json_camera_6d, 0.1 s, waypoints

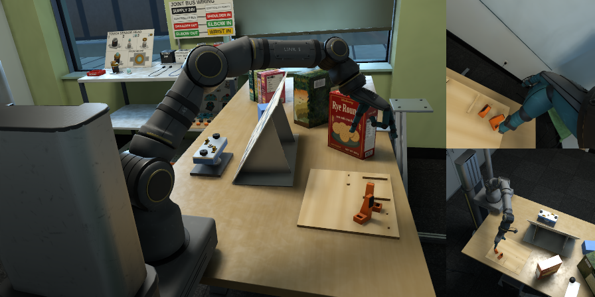R 367 -41 878, 9 91 41, 83 16 -54, 60, tips 12 -10 103, 13 89 104, 5 37 63. Base. Camera 586, -9 -91 -41
{"arm": {"position": [0.367, -0.041, 0.878], "rotation": [0.553, -0.388, 0.737, 0.828, 0.163, -0.536], "gripper": 0.060, "thumb": [0.012, -0.010, 0.103], "index": [0.013, 0.089, 0.104], "middle": [0.005, 0.037, 0.063]}, "base": [0.000, 0.000, 0.000]}

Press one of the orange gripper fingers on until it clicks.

{"arm": {"position": [0.368, -0.036, 0.880], "rotation": [0.553, -0.388, 0.737, 0.828, 0.163, -0.536], "gripper": 0.051, "thumb": [0.012, 0.000, 0.104], "index": [0.012, 0.084, 0.105], "middle": [0.006, 0.036, 0.063]}, "base": [0.000, 0.000, 0.000]}
